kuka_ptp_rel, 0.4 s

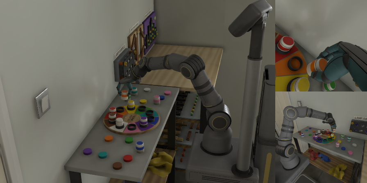R joints -9 23 -43 94 51 37 -53, 558 -174 98, 9 -1 -100, 99 -10 9, 28, tips 12 19 104, 18 59 105, 3 61 105. Torso joints 448. Base. Camera -4 1459 952, 26 -86 -44, -96 -27 -4

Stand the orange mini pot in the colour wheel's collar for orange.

PTP_REL {A1 -0.47, A2 1.95, A3 2.80, A4 2.42, A5 4.26, A6 -4.60, A7 -2.91}
GRIP(12.7)
SET_thumb({thumb_x 1.0, thumb_y 5.2, thumb_z -2.0})
SET_index({index_x -0.2, index_y -2.8, index_z -0.9})
SET_middle({middle_x -0.8, middle_y -2.0, middle_z -1.0})
